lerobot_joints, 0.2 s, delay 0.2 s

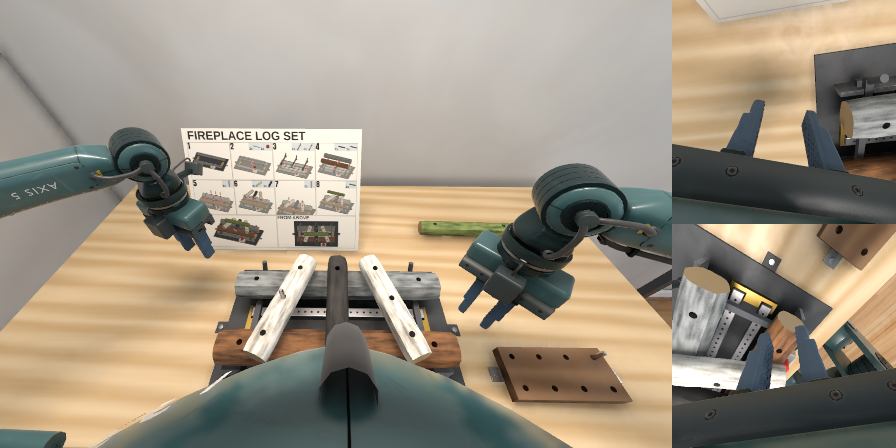R joints 77 67 -79 136 -85 89 -68, 290 -210 154, -13 13 -98, -70 -72 0, 24. L joints 85 64 -90 112 -94 87 28, 417 291 133, 0 1 -100, -34 -94 -1, 40. Torso joints 399. Base. Head 2 46. Camera 110 3 528, 70 2 -72, 3 -100 0
{"right_j1.pos": 76.7, "right_j2.pos": 67.0, "right_j3.pos": -79.0, "right_j4.pos": 135.8, "right_j5.pos": -85.1, "right_j6.pos": 88.8, "right_j7.pos": -67.5, "right_grip.pos": 22, "left_j1.pos": 84.7, "left_j2.pos": 64.3, "left_j3.pos": -89.8, "left_j4.pos": 112.3, "left_j5.pos": -94.1, "left_j6.pos": 86.8, "left_j7.pos": 28.1, "left_grip.pos": 37, "t1.pos": 399.2, "forward.pos": 0.0, "left.pos": 0.0, "turn_left.pos": 0.0, "pan.pos": 2.0, "tilt.pos": 45.9}

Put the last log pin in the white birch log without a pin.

{"right_j1.pos": 70.5, "right_j2.pos": 88.3, "right_j3.pos": -79.3, "right_j4.pos": 131.8, "right_j5.pos": -85.9, "right_j6.pos": 84.2, "right_j7.pos": -93.2, "right_grip.pos": 22, "left_j1.pos": 84.7, "left_j2.pos": 64.3, "left_j3.pos": -89.8, "left_j4.pos": 112.3, "left_j5.pos": -94.2, "left_j6.pos": 86.8, "left_j7.pos": 28.1, "left_grip.pos": 37, "t1.pos": 399.2, "forward.pos": 0.0, "left.pos": 0.0, "turn_left.pos": 0.0, "pan.pos": 2.0, "tilt.pos": 45.9}
